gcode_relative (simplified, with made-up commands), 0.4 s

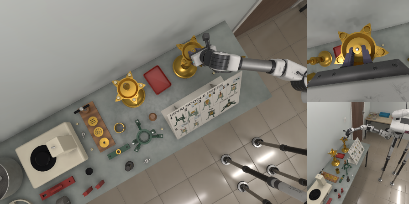R 943 270 1057, 54 3 -84, 1 -100 -4, 24. Base. Camera 729 599 2056, 9 -5 -99, -48 -88 0

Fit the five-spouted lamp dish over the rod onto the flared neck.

G91 G1 X-0.5 Y0.6 Z-14.4 A0.0 B0.0 C0.0 S11.1
